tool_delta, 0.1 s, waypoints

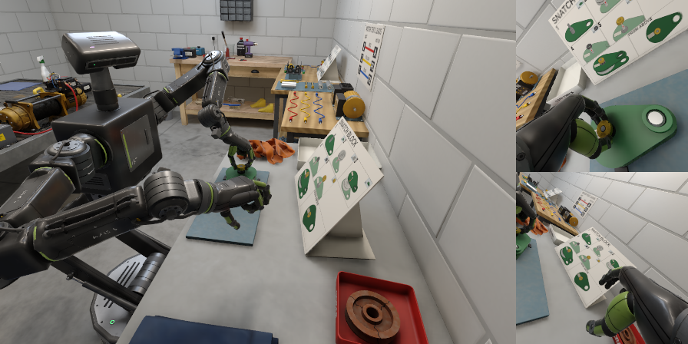R -13 392 499, 37 89 26, 71 -45 55, 70, tips 15 5 125, 24 89 125, 6 89 125, -10 40 66, -21 39 59. L -56 500 914, -1 100 0, -99 -1 -15, 25, tips 16 -27 124, 24 -67 125, 5 -67 124, -10 -42 57, -22 -41 52. Base. Camera 575, 1 50 87, 100 -2 0

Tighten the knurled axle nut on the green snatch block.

R500500501501501499501t500500500i500500500m500500500r500500500l500500500 L500498501500500565486t501475491i499509498m500511496r501500500l500500500 B500500500
